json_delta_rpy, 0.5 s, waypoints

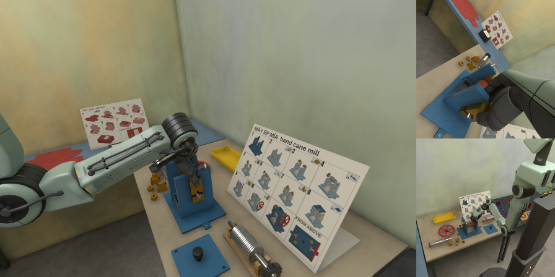R 515 50 158, 31 -4 -95, 13 99 0, 31, tips 19 30 149, 30 80 150, 8 80 150, -13 49 75. Base. Camera 261 -510 553, 47 79 -38, 83 -54 -10

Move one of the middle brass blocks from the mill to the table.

{"arm": {"position": {"x": 0.1, "y": -0.3, "z": 72.2}, "rotation": {"roll": 0.0, "pitch": -0.1, "yaw": 0.0}, "grip": 0.14, "thumb": {"thumb_x": 1.8, "thumb_y": 24.9, "thumb_z": -7.4}, "index": {"index_x": -1.4, "index_y": -12.4, "index_z": -3.5}, "middle": {"middle_x": -0.7, "middle_y": -13.2, "middle_z": -4.8}, "ring": {"ring_x": 0.0, "ring_y": 1.0, "ring_z": -4.9}}, "base": {"forward": -0.1, "left": 0.0, "turn_left": 0.0}}
